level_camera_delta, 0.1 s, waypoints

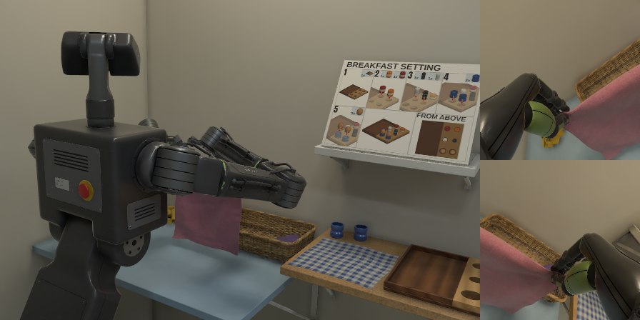R -2 420 1496, 14 97 22, 53 -26 81, 0, tips 15 36 124, 22 51 126, 5 51 127, -13 47 121, -28 49 109. L -193 423 1621, 14 97 22, -54 26 -80, 0, tips 15 -35 123, 22 -50 126, 3 -48 125, -13 -47 122, -27 -49 110. Base. Camera 707, 1 23 97, 100 -2 0

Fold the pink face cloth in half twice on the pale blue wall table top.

R499500500499500500500t505536482i497480490m500486493r500500500l500500500 L500500501499500501500t504467484i496522489m502510495r500500500l500499500 B500500500
